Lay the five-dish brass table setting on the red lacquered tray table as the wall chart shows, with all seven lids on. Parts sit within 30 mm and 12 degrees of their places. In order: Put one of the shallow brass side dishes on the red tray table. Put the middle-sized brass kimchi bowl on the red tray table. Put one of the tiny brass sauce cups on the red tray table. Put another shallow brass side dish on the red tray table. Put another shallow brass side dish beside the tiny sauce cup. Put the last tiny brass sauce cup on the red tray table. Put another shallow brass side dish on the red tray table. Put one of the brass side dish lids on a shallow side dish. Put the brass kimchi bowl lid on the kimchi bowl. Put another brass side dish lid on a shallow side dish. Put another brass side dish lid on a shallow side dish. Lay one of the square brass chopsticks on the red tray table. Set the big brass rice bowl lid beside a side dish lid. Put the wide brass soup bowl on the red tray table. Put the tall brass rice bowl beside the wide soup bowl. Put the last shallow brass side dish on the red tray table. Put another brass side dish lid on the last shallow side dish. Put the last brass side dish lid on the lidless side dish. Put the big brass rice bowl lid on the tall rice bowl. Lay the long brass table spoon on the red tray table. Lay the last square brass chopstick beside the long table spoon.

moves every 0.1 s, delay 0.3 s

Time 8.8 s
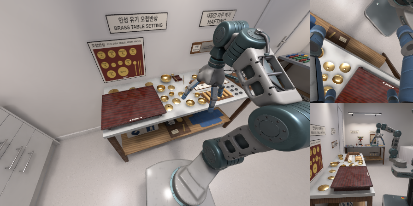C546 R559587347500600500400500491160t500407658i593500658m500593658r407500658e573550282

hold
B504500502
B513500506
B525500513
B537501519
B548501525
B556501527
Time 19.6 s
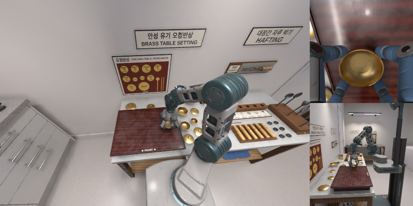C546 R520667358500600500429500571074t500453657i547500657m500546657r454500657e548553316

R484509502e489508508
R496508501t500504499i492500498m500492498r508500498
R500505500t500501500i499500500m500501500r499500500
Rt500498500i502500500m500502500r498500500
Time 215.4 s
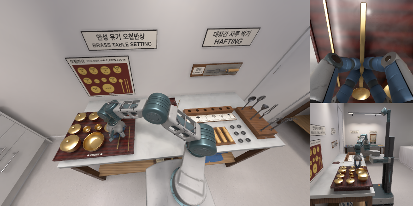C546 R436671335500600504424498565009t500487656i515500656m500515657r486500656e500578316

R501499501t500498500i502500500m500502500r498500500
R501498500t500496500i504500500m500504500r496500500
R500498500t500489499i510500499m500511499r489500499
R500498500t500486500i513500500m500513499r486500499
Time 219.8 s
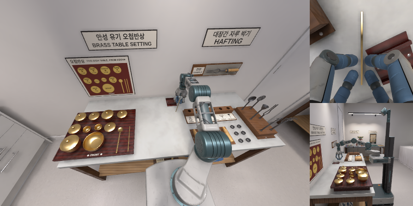C546 R560680430500600500461500592025t500478657i522500657m500522657r478500658e562596361

R501515504
R501523504
R501524503
R501520501
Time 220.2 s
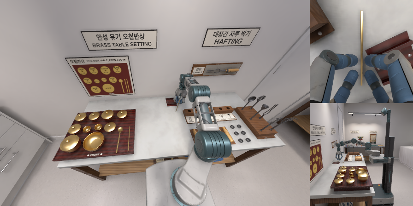C546 R560683431500600500461500592025t500478657i522500657m500522657r478500658e562598362

R500514500
R500511500
R501514500i502500501r501500500
Rt500505498i496500500m500492497r508500497
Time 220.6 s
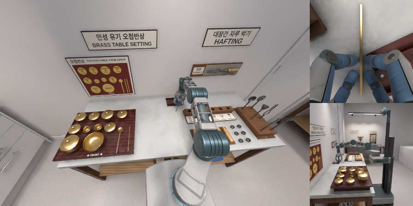C546 R560690432500600500461499592025t500478657i520500656m500522657r478500658e562603364

Rt500512494i486500494m500482491r519500491
Rt500518490i476500487m500472483r528500483
Rt500516491i477500487m500475484r525500484
Rt500507497i487500493m500485491r514500491
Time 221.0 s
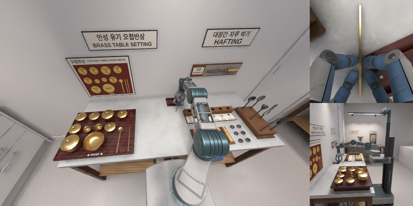C546 R560691432499600500461499592014t500483655i515500653m500516655r485500655e562603364

Rt500503499i491500496m500489494r510500494
Rt500502499i492500496m500490495r509500495
Rt500505498i489500494m500487493r513500493
Rt500512493i479500486m500477485r522500485
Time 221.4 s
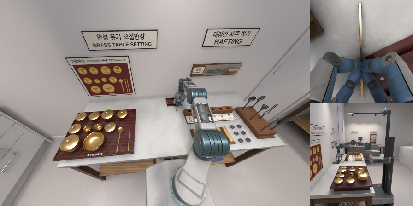C546 R560692432500600501461499592002t500490652i510500651m500511652r490500652e561603364

Rt500513492i478500485m500476483r524500483
hold
Ri477500484
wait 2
R503497500
R501485499
R493471494500499500500e500481490
R482464485501498500500e498472482
R472469476502497500500
R464476470503496500500
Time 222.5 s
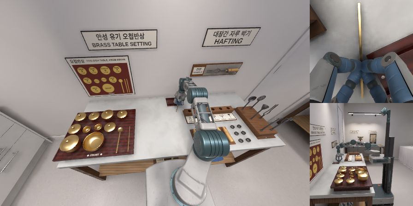C546 R560688431500600500461500592002t500489652i510500651m500510652r490500652e561599361

R459482466503495500500
R458485465502495500500
R459488465502495500500
R458490465502495500500
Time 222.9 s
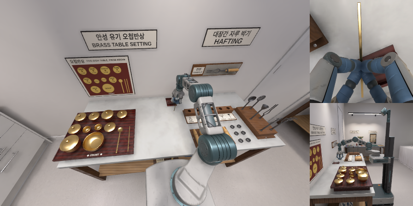C546 R548676421500600504457496590002t500489652i510500651m500510652r490500652e558585350

R458491465502495500500e486484473
R458492465501495500500
R458493465501495500500
R457494465501495500500
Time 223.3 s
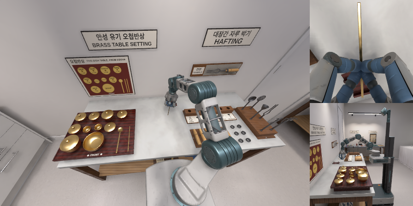C546 R530671407500600508450493586002t500489652i510500651m500510652r490500652e552575338

R457495465500495500500
R457495464500495501500
R457496465499495501500
R458497465499495501500e484498486
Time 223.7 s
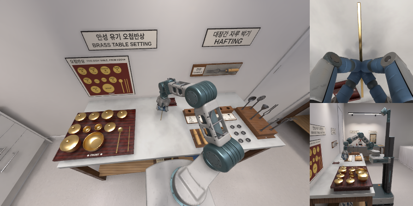C546 R512669392499599511444491582002t500489652i510500651m500510652r490500652e545570329

R457498465499495500500
R457498465498495500500
R457498465498494500500
R458499465498494500500
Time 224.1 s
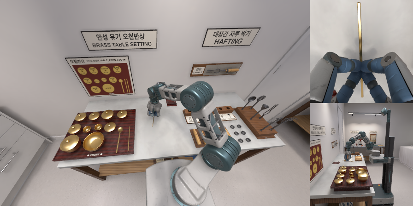C546 R494667377498599510439491578002t500489652i510500651m500510652r490500652e538568323

R458500465497495500500
R457501465497495500500
R457503466497495500500e475508495
R457503465497495499500e472512495
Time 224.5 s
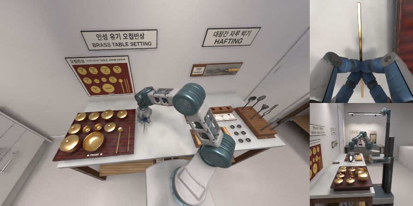C546 R476666362497600507432493573002t500489652i510500651m500510652r490500652e528568320

R458505465497495499500
R459508467497495499500
R467513474498496499500
R477515482499497499500
